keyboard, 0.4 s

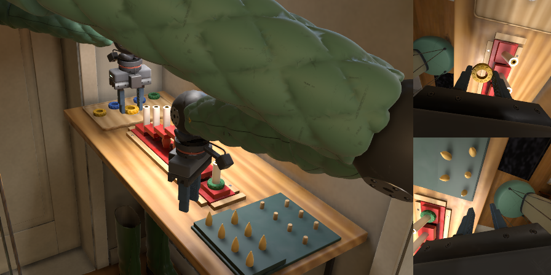R -8 579 803, -1 100 0, -43 -1 -90, 35. L -195 561 1234, 0 100 0, 86 0 52, 45. Base. Camera 684, 2 47 88, 100 -5 0

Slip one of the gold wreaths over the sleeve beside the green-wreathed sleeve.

L> d51 r34 s73 e2 x2
